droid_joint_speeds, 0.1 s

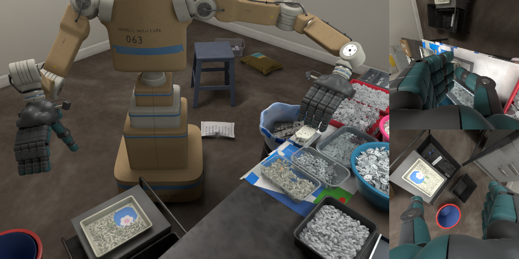R joints 37 29 103 40 -101 35, 643 -251 778, 43 22 -88, 89 -26 37, 156, tips 0 -96 181, 43 93 184, 14 93 184, -14 93 184, -43 93 184. L joints 1 84 65 131 -71 -80, 496 627 791, 49 -49 -72, -51 50 -70, 0, tips 0 15 179, 43 -11 184, 14 -11 184, -14 -11 184, -43 -11 184. Torso joints 324. Camera 1357 188 1457, -78 1 -63, 1 100 0

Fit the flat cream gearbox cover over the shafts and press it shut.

[0.00, 0.00, 0.00, 0.00, 0.00, 0.00, 0.00, 0.000, 0.000, 0.000, 0.000, 0.000, 0.000, 0.000, 0.000, 0.000, 0.000, 0.000, 0.000, 0.000, 0.000, 0.000, 0.03, 0.00, 0.02, -0.08, -0.02, 0.07, 1.00, 0.000, 0.000, 0.000, 0.000, 0.000, 0.000, 0.000, 0.000, 0.000, 0.000, 0.000, 0.000, 0.000, 0.000, 0.000, 0.000]
